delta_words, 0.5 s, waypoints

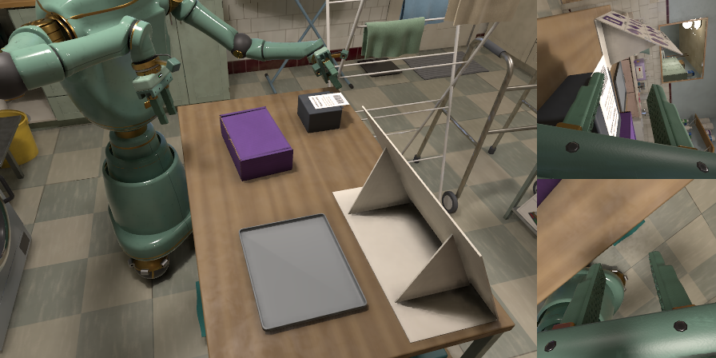R -271 563 866, 22 97 -14, -20 -9 -98, 44. L 222 614 1154, 25 4 -97, -36 -92 -13, 44. Base. Camera 726, 0 68 74, 100 0 0

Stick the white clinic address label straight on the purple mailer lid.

R right 0 L right 8 down 27 near 38 ccw 1 B500500500
